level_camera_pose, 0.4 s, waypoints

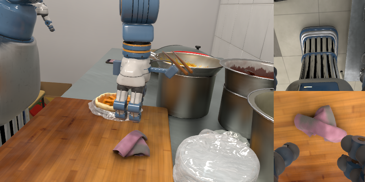R 10 221 517, 3 100 2, -26 2 -97, 50, tips 0 -37 116, 16 36 117, -15 36 117. L -487 149 1277, 0 100 0, 100 0 -8, 115, tips 0 72 116, 15 -71 117, -15 -71 117. Camera 360, 3 34 94, 100 -8 0
R503555379503600502474502403050t500500500i500500500m500500500 L378537569500600500600500492115t500500500i500500500m500500500

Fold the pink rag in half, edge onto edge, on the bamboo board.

R503557378500600500435500424050
